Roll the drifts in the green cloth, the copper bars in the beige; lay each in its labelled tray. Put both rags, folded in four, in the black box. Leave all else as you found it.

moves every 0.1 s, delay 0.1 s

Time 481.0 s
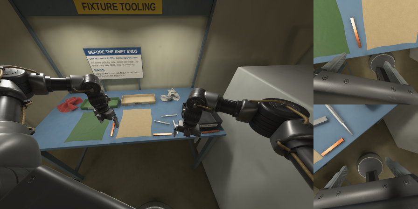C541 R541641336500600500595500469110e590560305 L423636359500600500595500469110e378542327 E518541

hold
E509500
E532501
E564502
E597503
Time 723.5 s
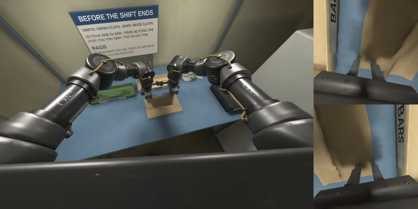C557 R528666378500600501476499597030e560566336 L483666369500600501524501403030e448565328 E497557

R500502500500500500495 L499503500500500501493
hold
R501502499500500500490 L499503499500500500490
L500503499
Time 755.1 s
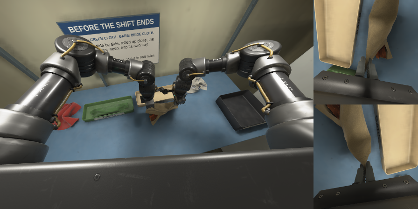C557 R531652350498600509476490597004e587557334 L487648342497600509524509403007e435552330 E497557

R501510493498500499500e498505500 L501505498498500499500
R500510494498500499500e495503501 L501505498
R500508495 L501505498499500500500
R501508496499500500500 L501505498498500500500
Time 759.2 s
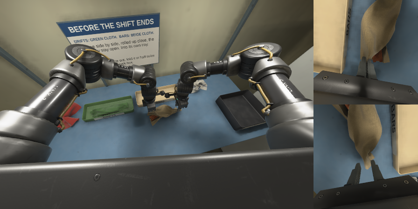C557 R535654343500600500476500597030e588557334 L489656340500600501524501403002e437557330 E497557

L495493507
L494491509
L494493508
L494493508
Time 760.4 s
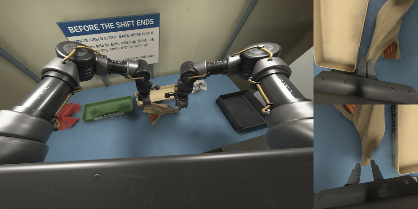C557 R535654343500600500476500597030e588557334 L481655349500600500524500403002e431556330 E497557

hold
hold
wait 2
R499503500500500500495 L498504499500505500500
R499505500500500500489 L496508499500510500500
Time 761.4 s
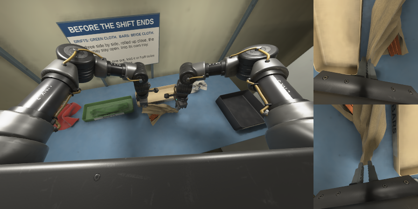C557 R535656343500600500476500597013e587560334 L478659349500600500506500400002e430558330 E497557

R499506501 L495509499500511500500e500500500
R499506500 L495509499500511500510
R499504500 L497506499500507500509
hold
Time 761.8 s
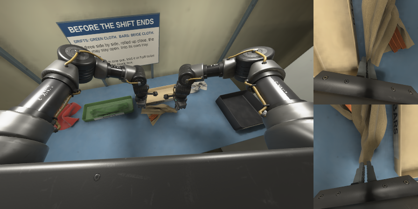C557 R534659344500600500476500597008e586561334 L476663349500600500491500400012e430558330 E497557

hold
L500500500500500500511
hold
hold
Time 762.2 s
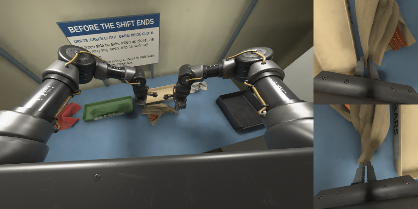C557 R534659344500600500476500597008e586561334 L476663349500600500490500401021e430558330 E497557

hold
L500499499500499500504
L501491498500495500500
L502483496500491500504
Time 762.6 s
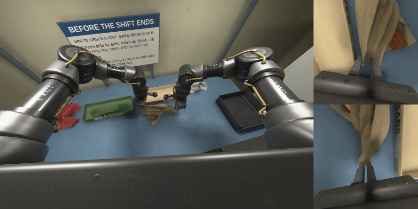C557 R534659344500600500476500597008e586561334 L476663349500600500491500400026e429557330 E497557

L502479495500489500500
L503479494500488500507
R500502500 L508486490500485500500
R500505500 L513495484500482500507
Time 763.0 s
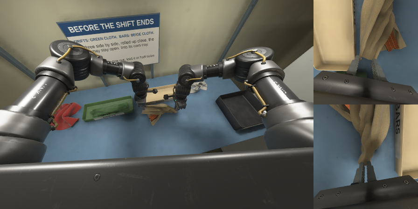C557 R534659344500600500476500597008e586561334 L477654347500600500508500400037e428554330 E497557

R500506500 L516499481500481500500
R500506500 L515500481499481500507e512503501
R500506499 L515499482499481500500e510503500
R500506499 L515499481500481500507e511506500
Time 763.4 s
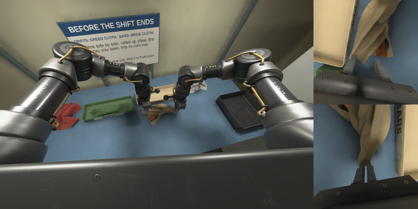C557 R534661344500600500476500597008e586563334 L484653339500600500535500406051e431555330 E497557

R500505500 L515499481500480500500
R500505500 L514499482500482500500
R500503500 L509500488500489500500
hold
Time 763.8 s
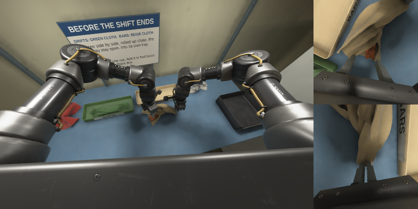C557 R534663344500600500476500597008e585564333 L490652331500600500559500419058e435558330 E497557

hold
hold
hold
R500501500 L501505499500497500496
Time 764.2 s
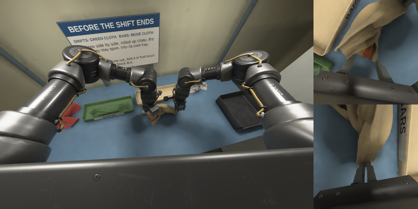C557 R534663344500600500476500597008e586564333 L490652331500600500560500420058e435558330 E497557

R499502500 L502511498500494500492
R498502499 L502514497500493500500
R498502499 L501513498500493500495
R498502499 L501513498500493500500
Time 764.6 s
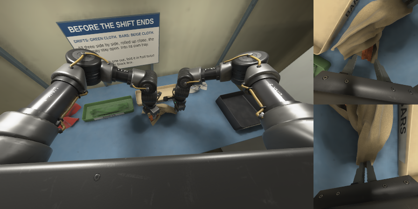C557 R534664344500600500476500597008e585564333 L491657330500600500566500425046e436562329 E497557

R498502500 L502513497500494500500
R499502500 L502510498
R500503499 L500507500500499500500
R500503499 L499506500
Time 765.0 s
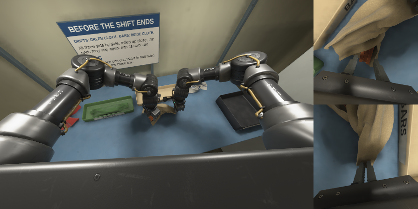C557 R533664344500600500476500597008e584565334 L491661329500600500571500430045e437566329 E497557

R500503500 L500506500
R500503500e500499500 L500506500
R500503500e500499500 L500506500
R500503500e499500500 L500506500
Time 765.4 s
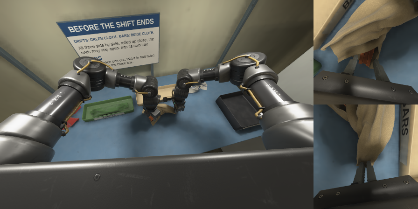C557 R533665344500600500476500597008e584565334 L491664329500600500571500430045e437568329 E497557

R500504500 L500506500
hold
hold
hold
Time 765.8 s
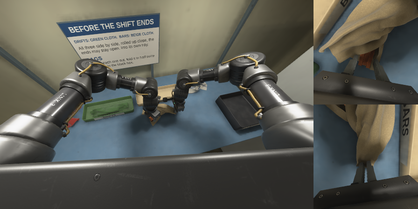C557 R533666344500600500476500597008e584565334 L491666330500600500571500430045e438569329 E497557

R501503500500500500500 L500500500500500500492
hold
hold
L500501501
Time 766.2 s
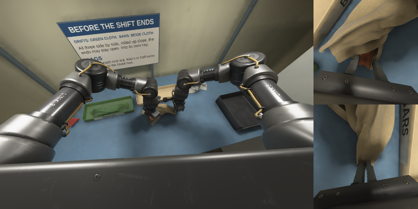C557 R533666344500600500476500597008e584565334 L491666329500600500571500430038e438569329 E497557

hold
hold
L500501500500500500494
hold
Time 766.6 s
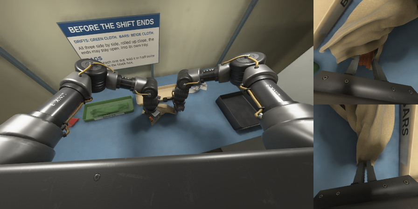C557 R533666344500600500476500597008e584565334 L491666330500600500571500430034e438569329 E497557

hold
L500501500500500500490
L500501500500500500490
L500501500500500500490
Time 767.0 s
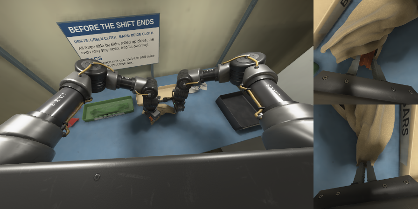C557 R533666344500600500476500597008e584565334 L491666329500600500572500430033e437569328 E497557

hold
hold
hold
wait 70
L498500499
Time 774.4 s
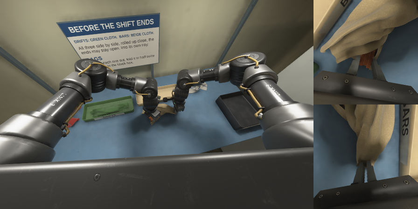C557 R533666344500600500476500597008e584565334 L491666329500600500572500430033e437569328 E497557

L496499497
L496499496
L496498496
L496498496
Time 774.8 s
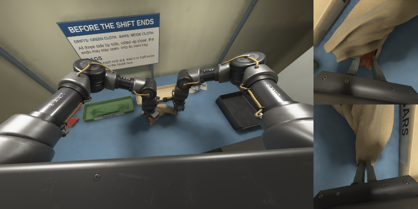C557 R533666344500600500476500597008e584565334 L490665328500600500572500430033e436569328 E497557

L497498497
L498498498
hold
hold
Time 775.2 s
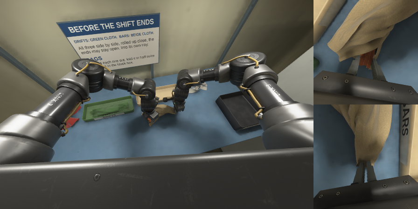C557 R533666344500600500476500597008e584565334 L489665327500600500571500430033e435569328 E497557

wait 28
L500500500500500500505
hold
hold
hold
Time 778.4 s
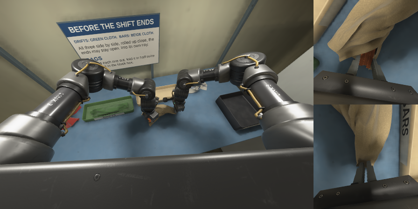C557 R533666344500600500476500597008e584565334 L489665327500600500571500430034e435569328 E497557

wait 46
L500499500500500500510
L500499500500500500504
L500500500500500500510
hold
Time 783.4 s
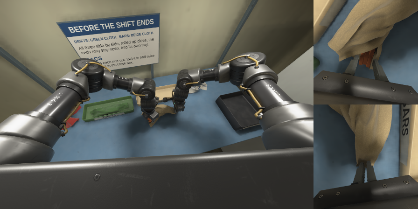C557 R533666344500600500476500597008e584565334 L489665327500600500571500430038e435569329 E497557

hold
L500501500
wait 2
L500500500500500500490
L499500500500500500481
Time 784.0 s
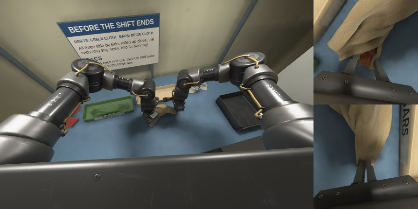C557 R533666344500600500476500597008e584565334 L489665327500600500571500430046e435569329 E497557

hold
L498501500500500500480
hold
L498501500
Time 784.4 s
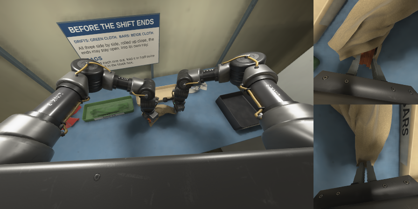C557 R533666344500600500476500597008e584565334 L488665326500600500571500430033e434569329 E497557

hold
hold
L500501500
hold
L498501498
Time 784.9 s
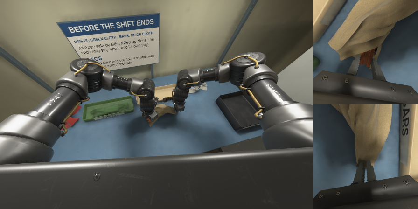C557 R533666344500600500476500597008e584565334 L488665326500600500571500430033e434569329 E497557

L495501495
L494500494
L494500495
L494500495e496496501
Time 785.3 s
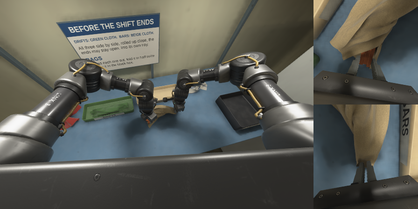C557 R533666344500600500476500597008e584565334 L486665324500600500571500430033e432569328 E497557

L495500495e496496501
L497500497
hold
hold
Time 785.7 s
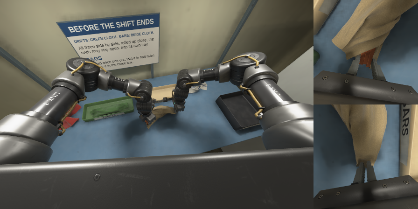C557 R533665344500600500476500597008e584565334 L484664323500600500571500430033e431568329 E497557

L500500500
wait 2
L497500498
L494500495
L493499494
L493499494
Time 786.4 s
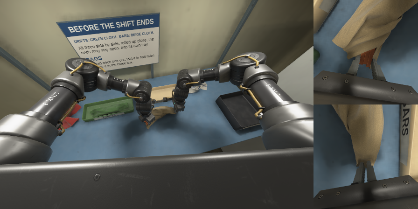C557 R533665344500600500476500597008e584565334 L483664321500600500571500430033e429568328 E497557

L493499495
L493500495
L493500495
L493499494
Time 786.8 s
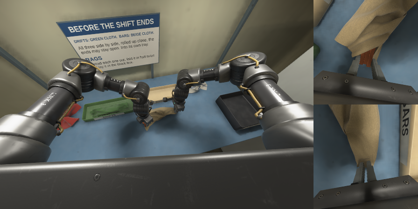C557 R533665344500600500476500597008e584565334 L480664319500600500572500430033e426568328 E497557

L495499496
hold
hold
hold
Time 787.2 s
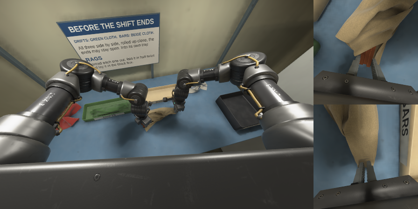C557 R533665344500600500476500597008e584565334 L478664318500600500571500430032e425568328 E497557

hold
hold
L500499501
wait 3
L495499496
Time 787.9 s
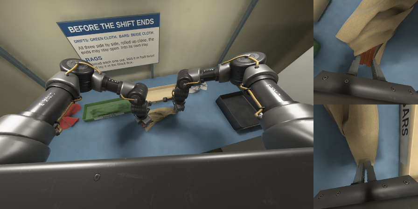C557 R533665344500600500476500597008e584565334 L478664318500600500571500430032e425568328 E497557

L490499491501501500500
L488499489
L488499489500501499500
L488499490500501499500
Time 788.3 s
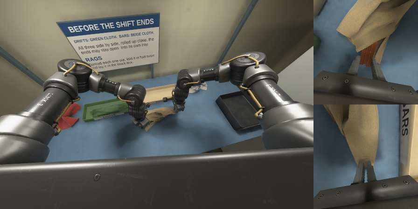C557 R533665344500600500476500597008e584565334 L474664315499600500571501429032e421569328 E497557

L489499490
L489499489500501500500
L488500489
L488500489501501500500
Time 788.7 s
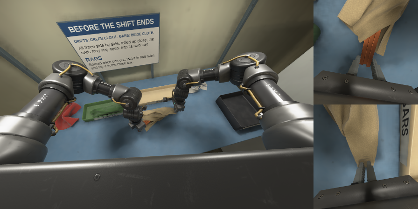C557 R533665344500600500476500597008e584565334 L469664310500600500570500428032e417570327 E497557

L487500489500501500500
L488499490500501500500
L488499490500501500500
L489500490
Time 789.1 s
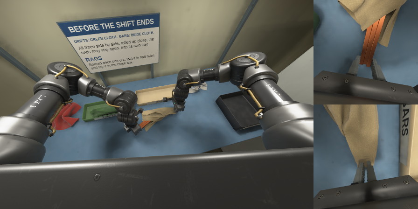C557 R533665344500600500476500597008e585565334 L464664305500600500569500427032e412570325 E497557

L488500489500501500500e491499498
L488500489500501500500e491499498
L488500489500501500500e491499498
L488499489500501500500
